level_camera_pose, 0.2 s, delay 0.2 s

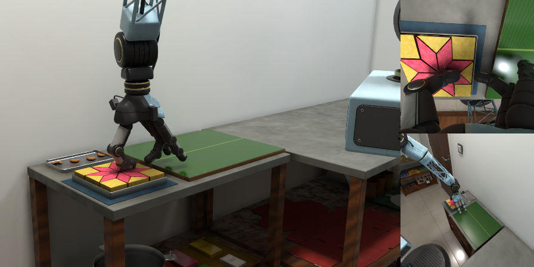R -138 360 1116, 3 100 2, 72 -4 70, 28, tips 0 -27 158, 30 113 166, 0 24 160, -30 111 168. Camera 1174, 1 24 97, 100 -2 0
R466590529503600502572496570028t500500500i500500500m500500500r500500500

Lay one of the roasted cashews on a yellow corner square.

R465585530502600503571496570028t500501500i500512491r500509493
